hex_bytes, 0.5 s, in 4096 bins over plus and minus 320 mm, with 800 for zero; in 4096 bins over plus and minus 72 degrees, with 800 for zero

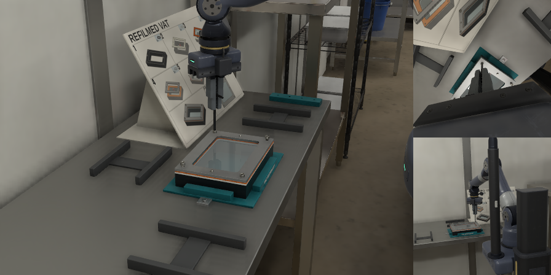R 14 403 1105, 0 100 0, 85 1 53, 4. Base. Camera 1382, 0 40 91, 100 1 0

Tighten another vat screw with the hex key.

7FF7FC801803803E3DFFF800800800
